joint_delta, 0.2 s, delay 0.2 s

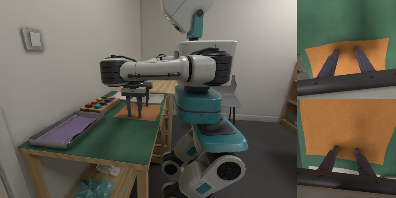R joints 84 63 -92 132 -97 87 -13, 332 -234 13, 0 0 -100, 99 -13 0, 51. L joints 88 6 -95 100 87 -85 -3, 357 -46 13, 0 0 -100, 99 -12 0, 51. Torso joints 265. Base. Camera 213 710 357, 8 -95 -31, -100 -8 -1

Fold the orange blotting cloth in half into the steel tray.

R498502500498502498496497 L499500498502497502502499 T499 B500500500
